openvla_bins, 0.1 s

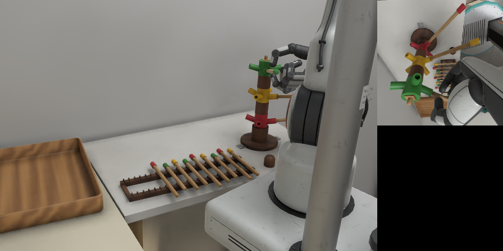R 240 -164 1237, -98 6 19, 8 99 8, 5, tips 24 48 155, 25 86 157, 9 62 103, -14 57 92, -31 55 83. Base. Camera 617, 2 -92 -40

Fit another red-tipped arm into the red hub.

130 128 128 128 128 128 9 128 128 128 128 128 128 128 128 128 128 128 128 128 128 128 128 128 128
